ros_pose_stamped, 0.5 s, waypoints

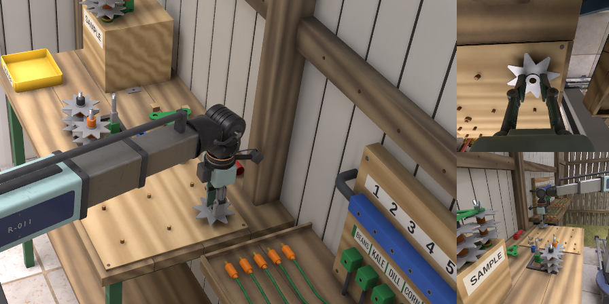R 244 -666 13, 0 0 -100, -100 0 0, 25. Base. Camera -866 -1 1184, 67 -41 -62, -46 -88 10
pose: {position: {x: 0.2438, y: -0.6665, z: 0.0135}, orientation: {x: -0.708, y: 0.707, z: 0.000, w: 0.001}}
gripper: {position: 0.0248}
base: {forward: 0.0000, left: 0.0000, turn_left: 0.000}

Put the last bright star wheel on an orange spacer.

pose: {position: {x: 0.3204, y: -0.6274, z: 0.0635}, orientation: {x: -0.708, y: 0.706, z: -0.002, w: -0.003}}
gripper: {position: 0.0118}
base: {forward: 0.0006, left: 0.0000, turn_left: 0.000}
